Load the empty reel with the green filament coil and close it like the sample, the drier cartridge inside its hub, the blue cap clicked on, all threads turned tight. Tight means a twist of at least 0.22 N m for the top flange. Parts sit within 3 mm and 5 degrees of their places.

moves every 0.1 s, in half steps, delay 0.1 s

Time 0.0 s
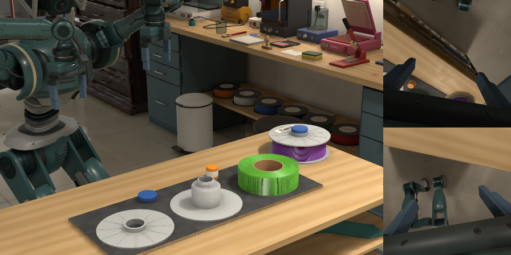C520 R405637695501600500450500413110e332578677 L466625754500600499550501587110e474584827

hold
B504502498
B513507491
B525515483
B536521475
B545525470
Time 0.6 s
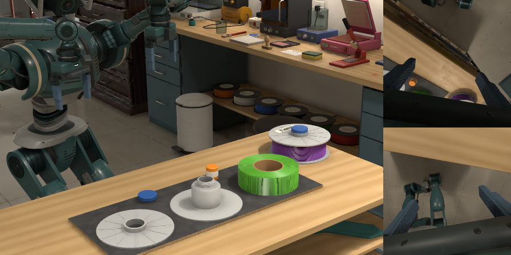C520 R410637693501600500447500415110e335578678 L472625750501600499553501585110e481584824

B551528466
B553529465
B550528466
B544525470
B536520476
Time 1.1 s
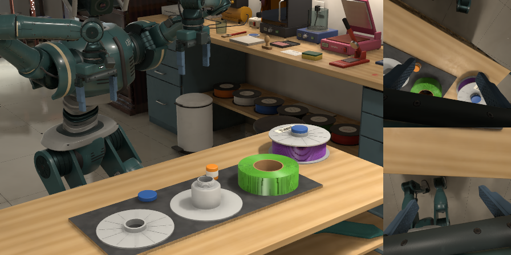C520 R429637687501600500437500422110e352578682 L498625736500600499563501578110e514584808

B525514483
B512507491
hold
hold
hold
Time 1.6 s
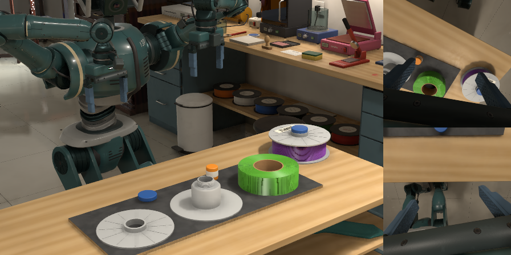C520 R434637685501600500434500425110e359578683 L506625730500600499566501575110e529584800

hold
hold
hold
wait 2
R502500501503504497500
R504498501506510493500
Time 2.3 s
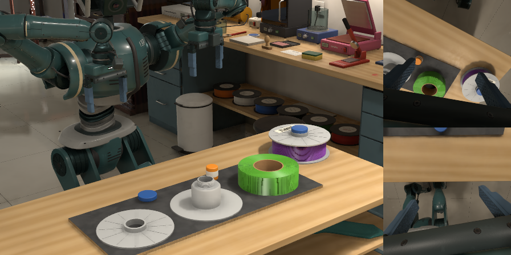C520 R434637685501600500434500425110e359578683 L506625730500600499566501575110e528584800

R506496502511516491500
R510494503516520486500e479516500
R514490502522526481500e473520501
R516484502527534477500e468530497
R520480502532538474500e464538496
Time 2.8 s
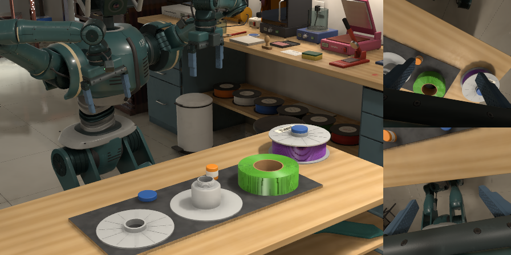C520 R437635685516598513422520441110e354582682 L506625730500600499566501575110e528584800

R525476499539542472500e464544496
R530468496546544469500e464552494
R532460490552546469500e465560492
R533452484563548468500e467568491
R535444479569548468500e472578488
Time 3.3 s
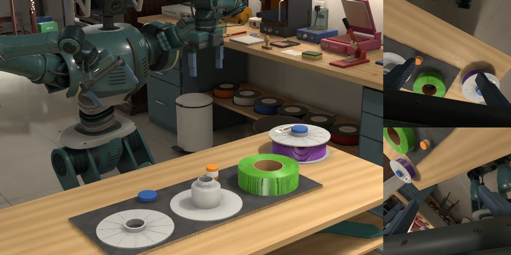C520 R444626684552577538419558494110e344595681 L506625730500600499566501575110e528584800

R537438471578548468500e481582486
R536434460586542468500e490588485
R535430450594536468500e501592482
R534432439603530473500e513598477
R536438431608522476500e530600475
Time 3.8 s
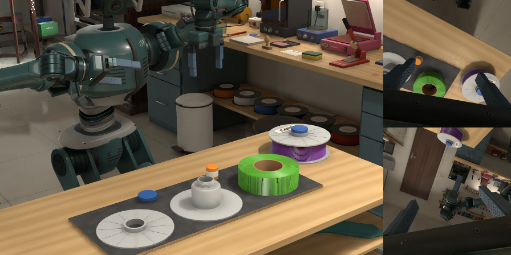C520 R453608673586517549450550571110e340618677 L506625730500600499566501575110e528584800

R542446425614514478500e544596475
R553456421619502482500e559588473
R564472418626492488500e574578473
R583488419628484494500e588570475
R607510424635474500500e602560477
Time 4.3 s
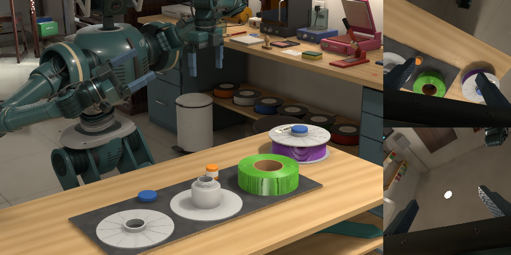C520 R467597652586456527454460580110e354642670 L506625730500600499566501575110e528584800

R633530433641466508500e614544478
R655554452641460517500e617526483
R666570478639458524500
R667584503631460530500
R664594529625464537500
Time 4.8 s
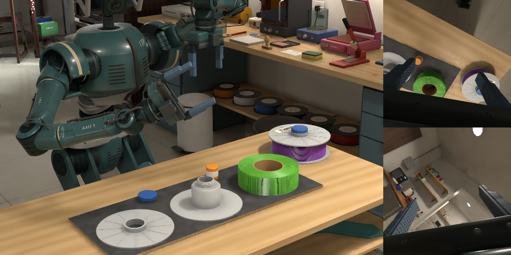C520 R507609639589455493456417465110e385652664 L506625730500600499566501575110e528583800

R656602552619470544500
R642604571611478550500
R623606580601488555500e601456516
R600608582593498561500e596444521
R568600569578510563500e584444526
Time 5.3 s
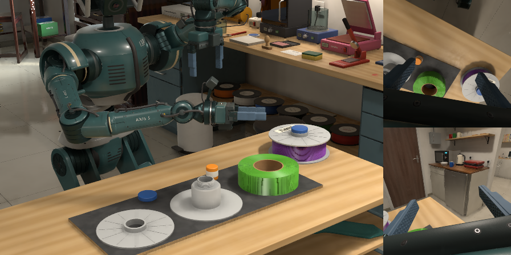C520 R546637656599508492493486401110e415644666 L506625730500600499566501575110e528584800

R541588555563518563500e575440529
R515572535548524559500e563438528
R496554522534528555500e550442529
R483540510525530551500e544448529
R472526503520532547500e539452530 Le500496500
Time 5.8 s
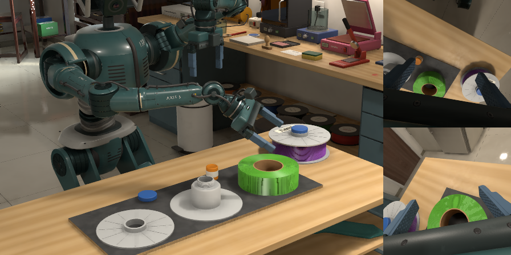C520 R554657668578562491468527409110e434629673 L506625730500600499566501575110e528584800

R468516497515532542500e536458529
R464506496511530536500e528460527
R464496494507528533500e525462528
R464490494505526528500e520464524
R468488497504524524500
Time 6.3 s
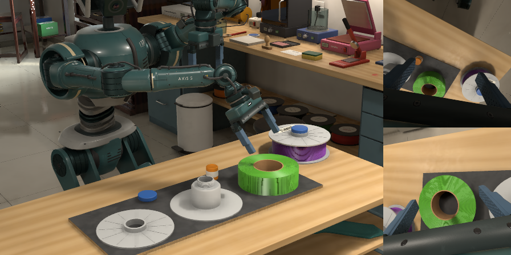C520 R545659667548586482435520427110e443617681 L506625730500600499566501575110e528584800

R469488498502522521500
R473486499501520517500
R479488500501516513500
R484490500501512511500
R488492499500508506500e508484508
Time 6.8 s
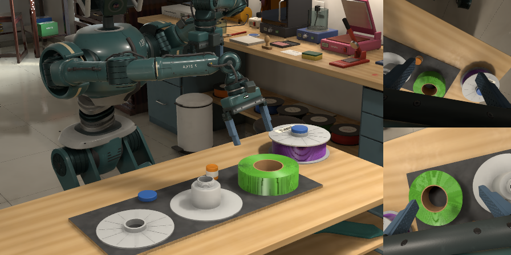C520 R537656667529593477420510440110e446611685 L506625730500600499566501575110e528584800

R494494500499504504500
hold
R500500500
hold
hold
L500500500500480500462
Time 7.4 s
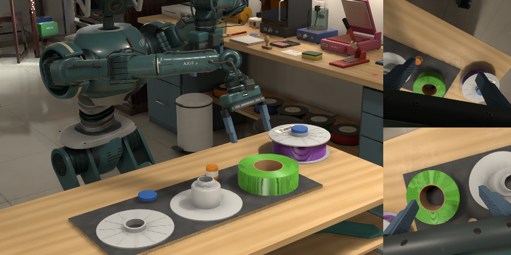C520 R536655667526594476419508442110e447609687 L506625730500600499566501575110e528583800

L500500500500456500500
L500500500500430500500
L500500500500408500500
L500498500500400500500e483472510
L500500500500398500500
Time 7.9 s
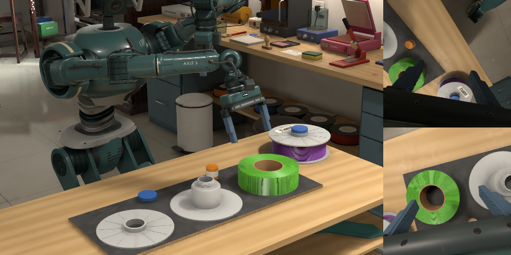C520 R536655667526594476419508442110e447609687 L506625730500600499513501599077e527581801

L500500500500398500500
L500500500500396500500e479474507
L500498500500396500500
L500498500500398500500
L502500501500400500500e476472506
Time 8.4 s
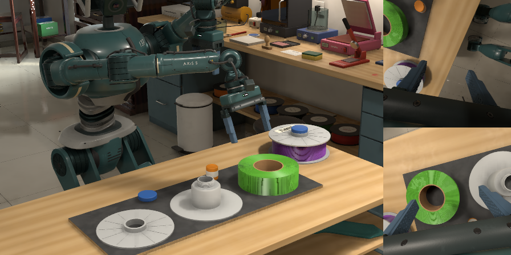C520 R536655667526594476419508442110e447609687 L505625730500600499425500567072e521574803

R500502500500500500462 L502502501499400498500
R500508500502500501500 L500500500499414498500
R498518499 L502500501500434500500
R499544502 L510504494498460501500
R500568500 L518512488494482498500
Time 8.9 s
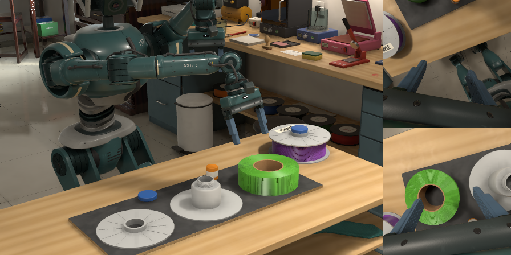C520 R536658667526594477419508442086e447610686 L506625730500600499400500496072e516567804

R500564500 L538524477487488496500
R500544500 L557536466481486495500e516514502
R500522500 L572544458477484494500e519520499
L579548454475482493500e523524498
L582550452475482493500e524526494
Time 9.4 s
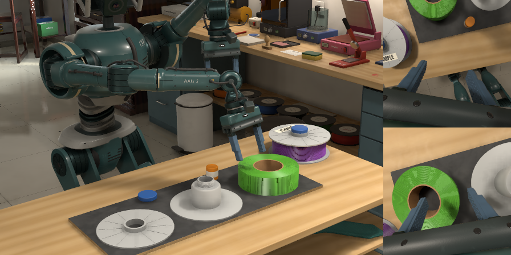C520 R536670667526594477419508442072e447617685 L520634721505599484402502481072e519571804

L582548452473482492500e527530493
L580548452473480492500e535544495
L582548452473480492500
L582548450473482492500e532550490
L580548452471482492500e530554488
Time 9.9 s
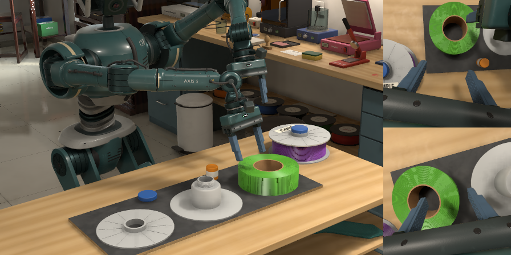C520 R536670667526594477419508442072e447617684 L542647708516591463407501463072e527580802

L580548452471480492500e529558485
L580546452473480492500e524560480
L573550448473482492500e516556471
L561554446475482493500e514562466
L537552450481486495500
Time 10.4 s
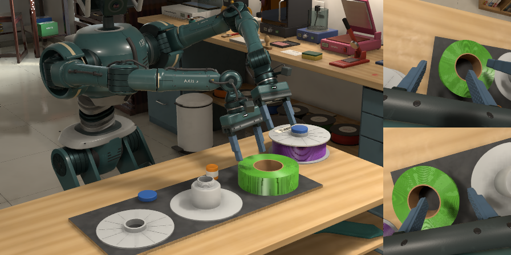C520 R536670667526594477419508442072e447617684 L563661695529579446415495447072e533596796

L514544458485490496500
L499530473
L492514485
L495506495
hold
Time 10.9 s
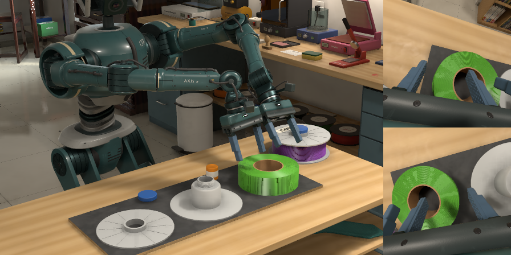C520 R536670667526594477419508442072e447617684 L565669687535573441419492442072e533605789

hold
hold
R501506502 L494506498
R504516507 L490516499e504514501
R505532505 L490532499e508528502
R503544503 L496544501
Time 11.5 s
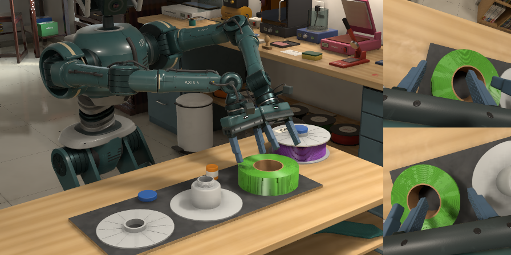C520 R536672668526594477419508442072e447618685 L564672687535573441419492442072e534606788

R500548500 L498548499
R498546499 L498544499
R500536500 L500534500
R500522500 L500520500
R500510500
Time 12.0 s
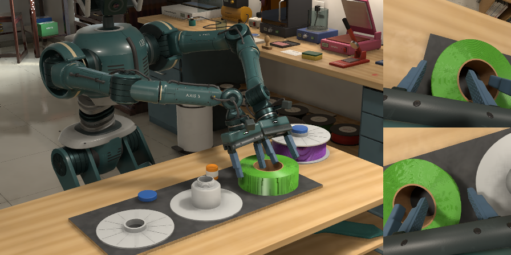C520 R536684668526594477419508443072e448624685 L564683687535573441419492442072e534613787

R500502500 L500502500
hold
hold
R500500500500500500460 L500498500500500500460
R500500500500500500460 L500498500500500500460
R500500500500500500460 L500500500500500500460
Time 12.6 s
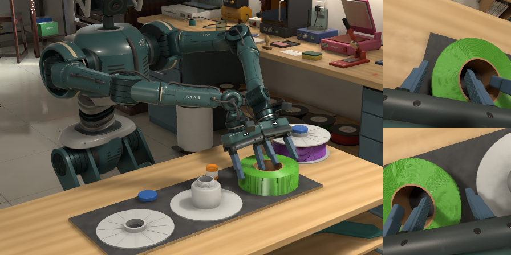C520 R536685668526594477419508442061e448625685 L564683687535573441419492442062e534614786

R500500500500500500460 L502500501500500500460
R499500498500500500460 L502500501500500500460
R499500498500500500490 L501500502500500500490
R499498498500502500490 L501498502500500500490
R499484498501502498490 L502486501500500500490
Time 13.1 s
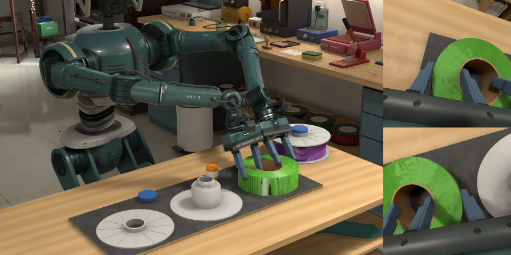C520 R537685668526594477419508441049e448625685 L563683686534573441418492443048e534614786

R495464495e496474493 L498466499
R483432485 L486434490
R466410474 L471412479
R449410461501504498500 L451410466
R435424451 L438424456498498499500e469456469
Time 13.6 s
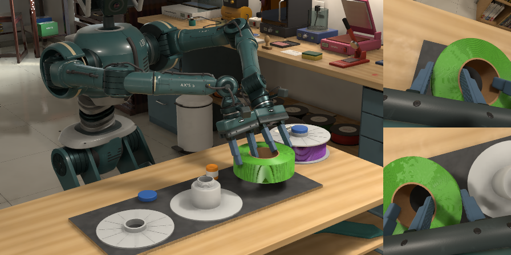C520 R532671665526594477420508441049e444618681 L559670683534573441418492443048e533608786

R426448444 L429448449
R423468443e424476454 L425470448
R423484443 L425486448
R423490441 L426490446
R421492440 L424492445
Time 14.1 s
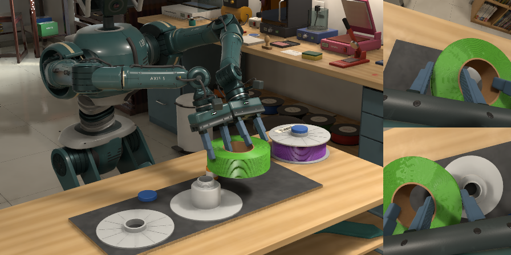C520 R512663651526594477420508441049e424611669 L539661669534574442418493443048e523602775

R421492440500504500500 L421492447
R426492446e433496479 L427492450
R432496452 L436496455
R451512466 L455512469
R472530480 L473528484
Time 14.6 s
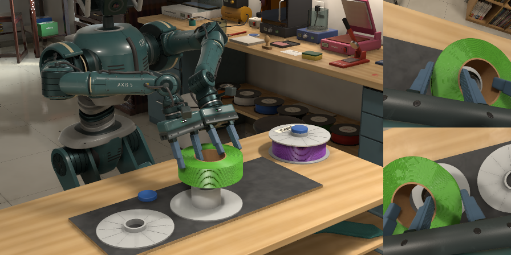C520 R493663637526594477420508441049e406612662 L520662655534574442419493443048e510605761

R489522489 L489522495
hold
hold
hold
R501496496 L502494501
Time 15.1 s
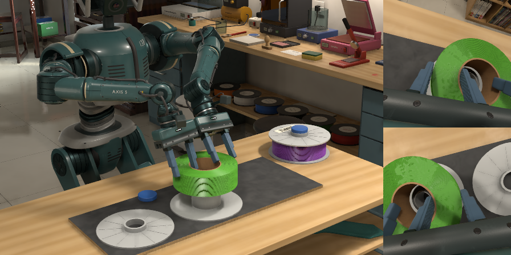C520 R491668636526594477420508441049e402614661 L518667654534574442419492442048e507609758

R501500496 L502498501
R501508496 L501508502
R499518498 L499516502
R499526498 L499526502
R499532498 L499530502
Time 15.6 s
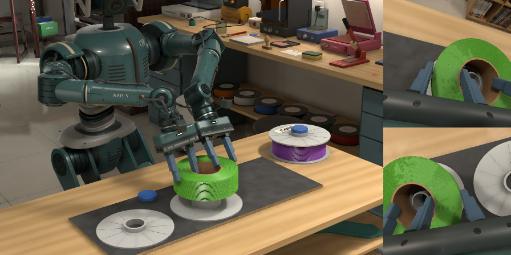C520 R491672635526594477420508441049e403616661 L518671654534574442419492442048e507610758

R499532498 L499530502e504522499
R499528498 L499528502e506526500
R499520496 L499518502e502514499
R499510496 L499508502
R499502498 L499500502
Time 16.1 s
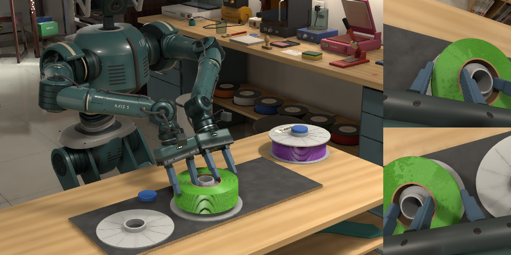C520 R491680635526594477420508441049e403620660 L518679654535574442419493442048e507617757

hold
hold
R499496498500504500510 L499494502498500499510
R499496498501504498507 L499494502498500499508
hold
hold
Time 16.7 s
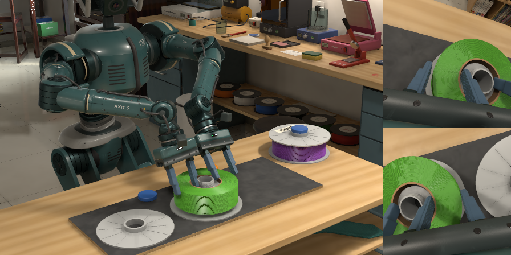C520 R491681635526594477419508441049e403620660 L518679654535573441419492442057e508616757

hold
hold
hold
hold
R502488501 L500492500
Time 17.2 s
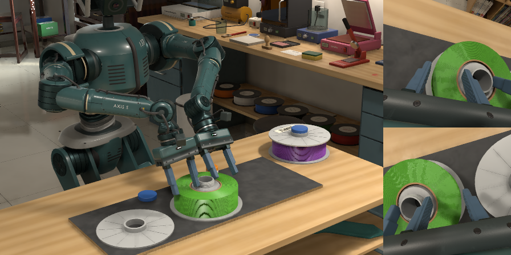C520 R491680635526594477419508442056e403620660 L518679654535573441419492442056e508616757

R500464500e504478501 L500476500
R502458507499496502500 L503450511
R505476520501490504500 L509426527
R511494534502484507500 L518418549
R514500547504478509500 L522426569
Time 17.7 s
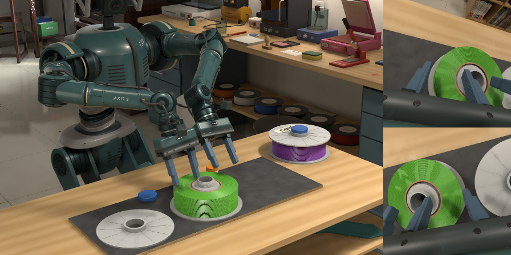C520 R491674637526594478421508440056e403616661 L519669657535573441419492443056e511609760

R517502559503472511500 L528448585502500501500
R519500566503468513500 L531474596
R518500567504468514500 L532492600
R518502567504468514500 L533500603e544470587
R518502567504466514500 L532502600e537476589
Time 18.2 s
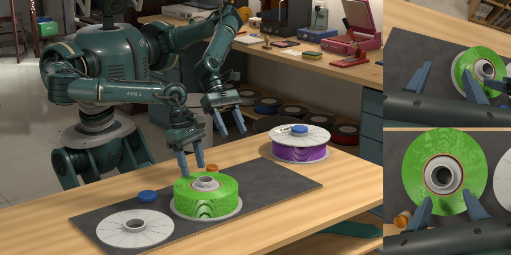C520 R496674653520597487439502421056e410616662 L526656679535572440418492443056e525595781

R518500567504466514500e539492515 L532502602e534484593
R519498566505468512500e539492517 L532504602e531492596
R518500567503468511500e543494518 L533502603e526496599
R517502567503468513500 L532502600502498501500e521502602
R518500567504468514500 L532502600e515506604
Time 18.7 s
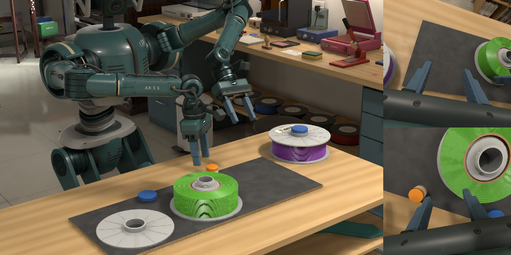C520 R501674671511599495466499406056e421614666 L535656707535572440418492443056e534591807

R518500563504468514500 L532502602e514526612
R514500554503472511500 L532502602501500502500e510542619
R511504541502480507500 L531504598e504554619
R506510522503490505500 L529502595e492556616
R502510509501496502500 L525502580
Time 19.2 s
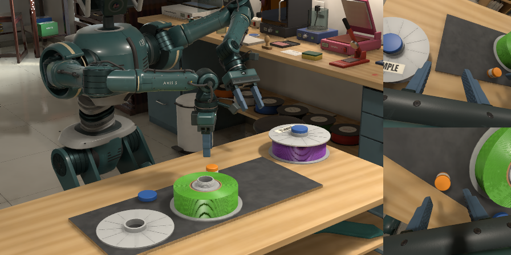C520 R506674687501600500492500400056e432614672 L543656734535573441419492442056e538599838

L518500555
L508502529
hold
L502500501
hold
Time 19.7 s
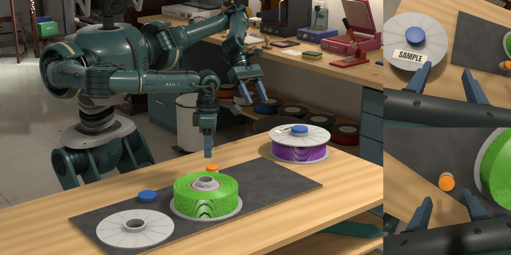C520 R506676688499600500494500400056e433615673 L547657747535573441419492442056e535607853

hold
R511510499
R519524497
R515542498
R504550499
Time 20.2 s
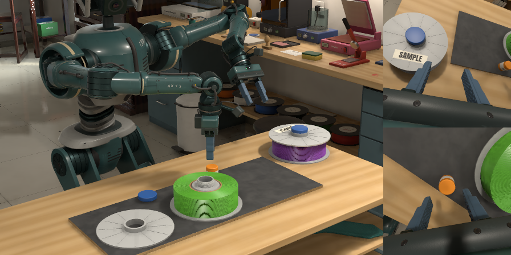C520 R508678688499600501494500400056e435617674 L547657747535573441419492442056e535607853

R499542498
R500530500
R500516500
hold
hold
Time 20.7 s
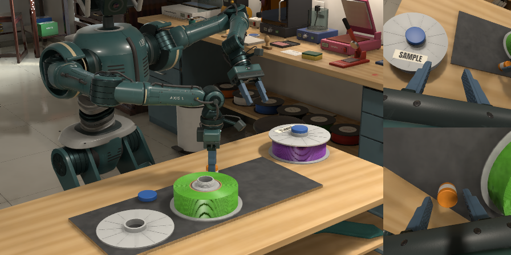C520 R508688688499600501494501400056e436622674 L547657747535573441419492442056e535607853

hold
R500500500500500500460
R500500500500500500460
R500500500500500500460
R500500500500500500460
R500500500500500500465
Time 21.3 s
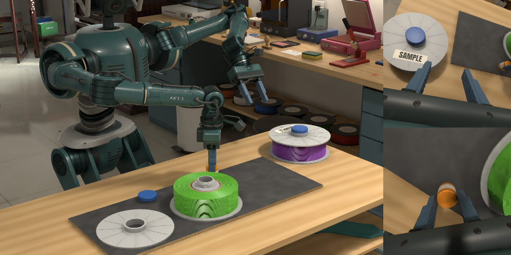C520 R508688687499600501494500400036e436622674 L547657747535573441419492442056e535607853

hold
R500490500
R500474500
R500448494500496500500
R499422483500488500500e490460497
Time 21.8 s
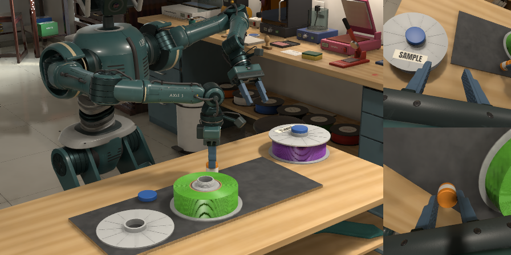C520 R508684687499600500494500400034e435621674 L547657747535573441419492442056e535607853

R497414468500480500500e488458497
R496428455500472500500e490470497
R494454446500468500500e488480497
R495478443500466500500
R493494442500464500500
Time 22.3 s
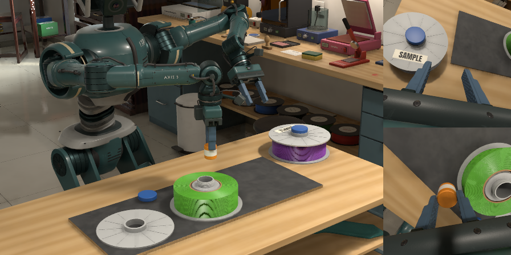C520 R507666676500600500518500402034e432612673 L547657747535573441419492442056e535607853

R495500443500464500500
R493500442500466500500
R493500444499466502500
R493500442500464500500
R495502445500464500500
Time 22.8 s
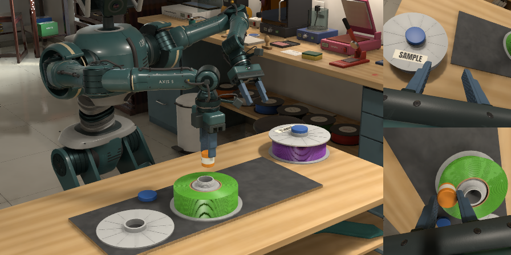C520 R505666661499600501549501413034e432614672 L547657747535573441419492442056e535607853

R495500445498464499500
R496498447498466499500
R496498455500472500500
R496500470500482500500
R499502483498490499500
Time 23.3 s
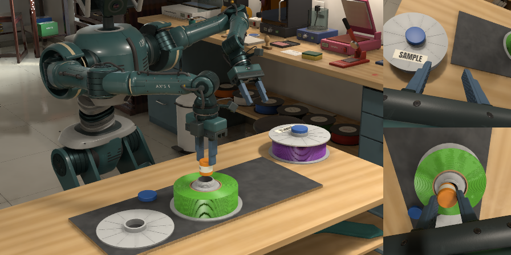C520 R504666647499600501573501431034e434616674 L547657747535573441419492442056e535607853

R500500494
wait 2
R500500500
R500504500
R499508502
R498516501
